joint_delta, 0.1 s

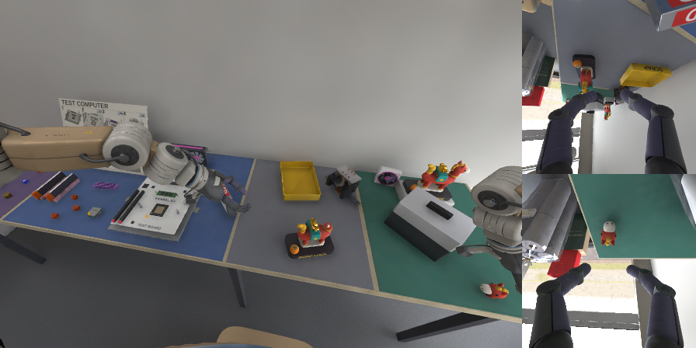R joints 92 38 -132 72 -78 -16 135, 390 -569 124, -7 -63 -78, 100 -10 -1, 54, tips 0 -36 146, 0 35 147. L joints 85 47 -100 110 -36 -6 -7, 442 126 201, 31 -59 -74, 89 45 2, 34, tips 0 26 146, 0 -25 146. Torso joints 589. Base. Camera 98 14 659, 69 13 -71, 18 -98 0

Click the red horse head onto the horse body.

R461487498454522497504500t500500500 L500500500500500500500501t500501500i500500500
